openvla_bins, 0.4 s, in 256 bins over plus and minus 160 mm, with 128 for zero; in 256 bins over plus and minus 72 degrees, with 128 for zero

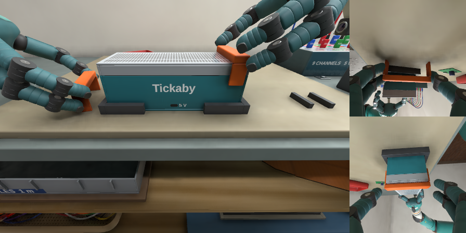R 81 -96 186, -78 53 34, 0 54 -84, 92, tips 0 -55 145, 12 54 147, -12 54 147. L -139 -50 216, 75 41 52, -26 -53 80, 73, tips 0 44 145, 12 -46 147, -12 -45 147. Base. Head 0 33. Camera 116, 0 -83 -55

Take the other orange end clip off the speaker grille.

128 137 134 128 128 128 187 128 128 128 128 128 128 128 128 128 128 128 128 128 128 128 117 128 129 129 128 128 128 128 128 128 128 128 128 128 128
